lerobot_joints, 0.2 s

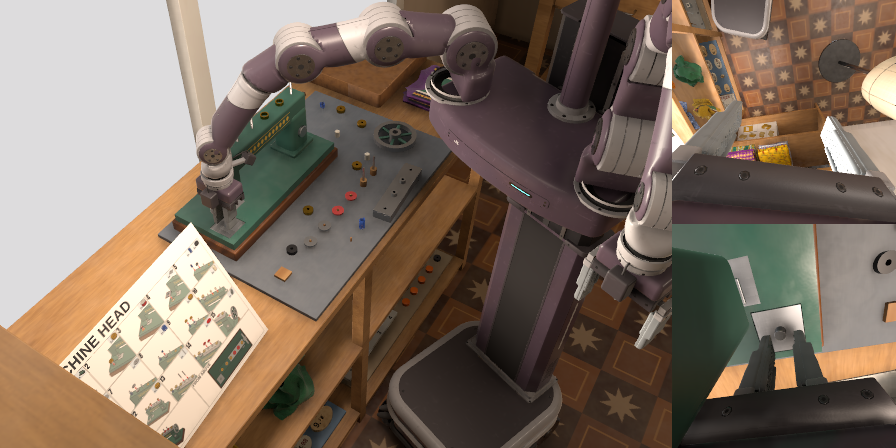R joints 29 80 6 58 -1 35 -48, 503 -439 92, 1 -1 -100, -33 94 -1, 24. L joints 36 -6 23 115 0 48 -36, 294 359 432, 0 0 -100, 0 100 0, 94. Torso joints 938. Base. Camera 946 574 1230, -41 -54 -73, -79 61 -1
{"right_j1.pos": 29.3, "right_j2.pos": 80.3, "right_j3.pos": 5.6, "right_j4.pos": 58.1, "right_j5.pos": -0.6, "right_j6.pos": 35.3, "right_j7.pos": -48.4, "right_grip.pos": 26, "left_j1.pos": 36.3, "left_j2.pos": -5.5, "left_j3.pos": 22.5, "left_j4.pos": 115.1, "left_j5.pos": 0.0, "left_j6.pos": 47.9, "left_j7.pos": -36.4, "left_grip.pos": 100, "t1.pos": 938.4, "forward.pos": 0.0, "left.pos": 0.0, "turn_left.pos": 0.0}

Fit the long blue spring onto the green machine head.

{"right_j1.pos": 27.8, "right_j2.pos": 75.2, "right_j3.pos": 8.0, "right_j4.pos": 63.9, "right_j5.pos": -0.7, "right_j6.pos": 32.2, "right_j7.pos": -46.8, "right_grip.pos": 30, "left_j1.pos": 36.4, "left_j2.pos": -5.5, "left_j3.pos": 22.5, "left_j4.pos": 115.1, "left_j5.pos": 0.1, "left_j6.pos": 47.9, "left_j7.pos": -36.4, "left_grip.pos": 100, "t1.pos": 938.4, "forward.pos": 0.0, "left.pos": 0.0, "turn_left.pos": 0.0}
